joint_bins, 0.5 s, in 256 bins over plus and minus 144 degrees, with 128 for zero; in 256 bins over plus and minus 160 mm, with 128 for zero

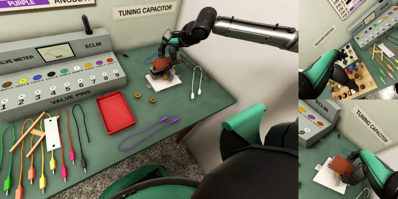R joints 119 86 -116 121 64 -56 44, 492 -333 914, 0 1 -100, 100 -1 0, 51, tips 15 13 124, 24 79 125, 6 79 125, -10 42 56, -22 42 51. L joints 86 127 -51 140 105 -66 20, 320 378 1071, 0 0 -100, -100 0 0, 96, tips 15 12 123, 21 -106 124, 4 -106 125, -13 -107 122, -28 -104 102. Torso joints 219. Base. Head -28 47. Camera 135 -37 1258, 48 -32 -82, -46 -89 7

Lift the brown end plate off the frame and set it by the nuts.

130 126 129 132 124 120 140 97 128 128 128 128 128 128 128 128 128 128 128 128 128 128 128 128 128 127 128 128 128 128 255 128 128 128 128 128 128 128 128 128 128 128 128 128 128 128 130 128 128 128 128 128
